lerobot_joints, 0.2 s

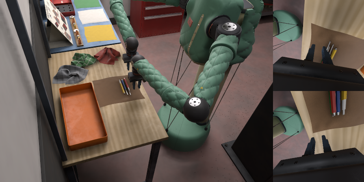R joints 87 36 -109 127 -105 75 2, 552 -54 903, 0 0 -100, 100 0 0, 24. L joints 79 48 -98 128 73 -82 -8, 571 140 907, 0 0 -100, 100 0 0, 24. Torso joints 736. Base. Camera 966 1176 2011, -25 -65 -72, -95 31 5
{"right_j1.pos": 87.5, "right_j2.pos": 36.5, "right_j3.pos": -108.8, "right_j4.pos": 126.6, "right_j5.pos": -104.7, "right_j6.pos": 75.2, "right_j7.pos": 2.4, "right_grip.pos": 22, "left_j1.pos": 78.6, "left_j2.pos": 48.1, "left_j3.pos": -98.2, "left_j4.pos": 127.6, "left_j5.pos": 72.9, "left_j6.pos": -81.6, "left_j7.pos": -8.4, "left_grip.pos": 22, "t1.pos": 736.2, "forward.pos": 0.0, "left.pos": 0.0, "turn_left.pos": 0.0}

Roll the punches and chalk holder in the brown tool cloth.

{"right_j1.pos": 86.4, "right_j2.pos": 33.2, "right_j3.pos": -108.6, "right_j4.pos": 125.5, "right_j5.pos": -105.4, "right_j6.pos": 75.3, "right_j7.pos": 4.8, "right_grip.pos": 22, "left_j1.pos": 78.1, "left_j2.pos": 50.8, "left_j3.pos": -99.3, "left_j4.pos": 129.8, "left_j5.pos": 71.4, "left_j6.pos": -80.7, "left_j7.pos": -9.0, "left_grip.pos": 22, "t1.pos": 735.6, "forward.pos": 0.0, "left.pos": -0.1, "turn_left.pos": 0.0}
